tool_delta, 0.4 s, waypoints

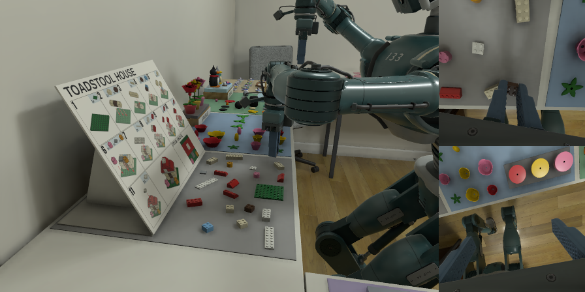R 266 106 1120, 0 100 0, 20 0 98, 110. L 153 326 848, 1 100 1, 38 -1 93, 15. Base. Camera 363, 0 35 94, 100 -1 0

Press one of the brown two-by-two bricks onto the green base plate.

R500499500 L478394498501500488486 B500500500
